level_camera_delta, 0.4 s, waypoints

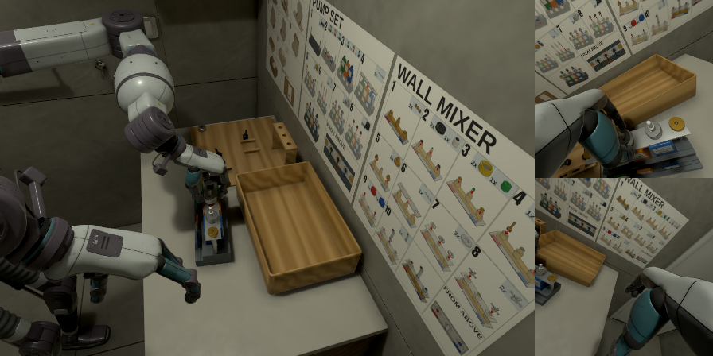R -184 501 263, 1 100 0, 99 -1 11, 119, tips 21 -14 152, 30 130 154, 6 130 154. L -142 674 637, -2 100 -3, -93 -3 -36, 20, tips 22 -30 153, 23 -86 154, 9 -55 82. Camera 1711, 2 69 72, 100 -2 0

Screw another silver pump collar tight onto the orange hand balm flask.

R501500500500500500500t500500500i500500500m500500500 L499501498504396502494t499496500i500502500m499500510
